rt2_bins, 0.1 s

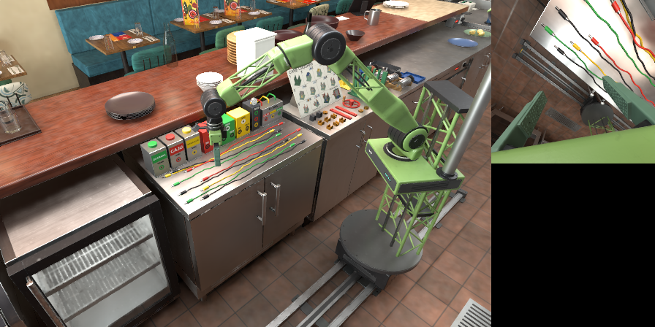R 980 127 1083, 0 0 -100, 0 -100 0, 104. Base. Camera 976 1258 1913, -8 -78 -61, -99 11 -1

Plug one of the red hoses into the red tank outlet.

0 128 128 128 128 128 128 0 123 123 119
